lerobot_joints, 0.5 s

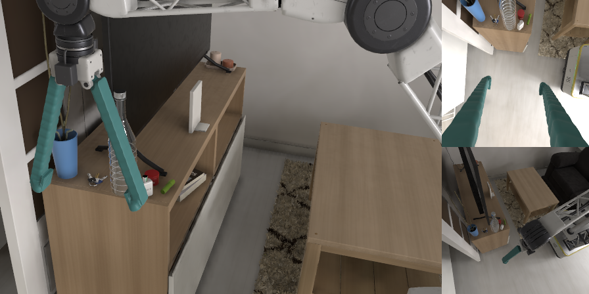R joints -99 38 59 1 83 99, -109 976 238, 0 0 -100, 0 -100 0, 190. Torso joints 154. Camera -869 548 840, 85 17 -49, 23 -97 6
{"j1.pos": -98.9, "j2.pos": 38.0, "j3.pos": 59.2, "j4.pos": 0.7, "j5.pos": 82.7, "j6.pos": 98.8, "grip.pos": 100, "t1.pos": 154.2}

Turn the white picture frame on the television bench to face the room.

{"j1.pos": -98.9, "j2.pos": 37.9, "j3.pos": 58.9, "j4.pos": 0.6, "j5.pos": 83.1, "j6.pos": 98.8, "grip.pos": 100, "t1.pos": 194.6}
